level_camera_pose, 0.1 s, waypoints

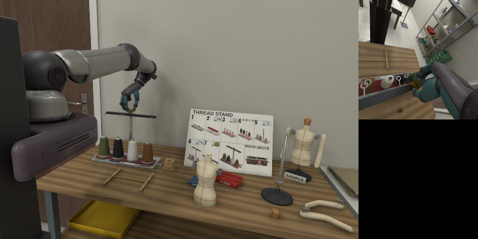R -237 244 1154, 2 100 0, -82 1 -57, 19, tips 14 29 124, 24 63 125, 6 64 124, -10 43 56, -22 42 51. Base. Camera 507, 1 24 97, 100 -5 0
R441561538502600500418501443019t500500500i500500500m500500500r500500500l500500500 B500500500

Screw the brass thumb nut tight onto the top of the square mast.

R441562538501600500417501444004t503520494i498489497m500492497r501499500l501499501
